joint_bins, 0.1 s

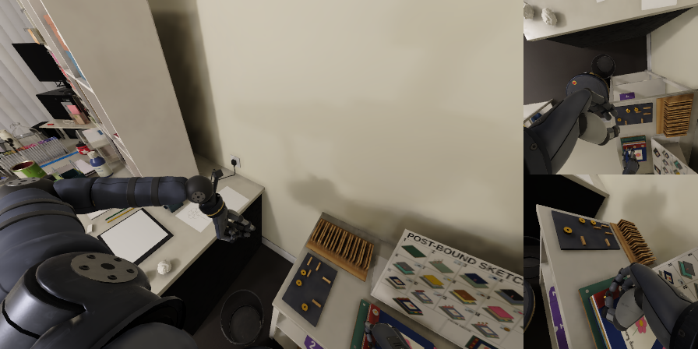R joints -12 46 -30 110 28 -37 5, 358 -218 57, 0 0 -100, 83 55 0, 4, tips 18 33 107, 19 59 108, 7 45 64, -10 43 58, -22 41 52. L joints 30 83 -48 132 83 -59 156, 388 235 305, 33 -81 -49, 19 -45 87, 17, tips 15 -31 125, 24 -62 126, 6 -63 125, -10 -40 66, -21 -39 60. Torso joints 867. Base. Camera 125 41 809, 67 37 -64, 48 -88 0

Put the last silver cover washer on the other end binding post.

128 128 128 127 128 129 128 0 128 128 128 128 128 128 128 128 128 128 128 128 128 128 128 128 128 128 128 128 128 128 44 128 128 128 128 128 128 128 128 128 128 128 128 128 128 128 128 128 128 128
